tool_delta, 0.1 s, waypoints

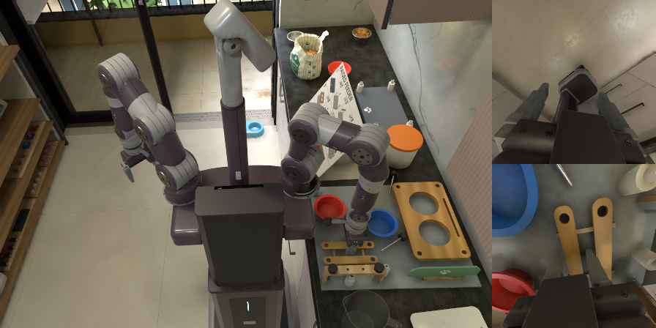R 311 1230 651, 0 100 0, 1 0 -100, 46. L -428 1116 913, 0 100 0, 75 0 66, 94. Base. Camera 1260, -3 77 64, 100 4 0

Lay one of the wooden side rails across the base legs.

R500500503500500500460 L499500500 B499500500
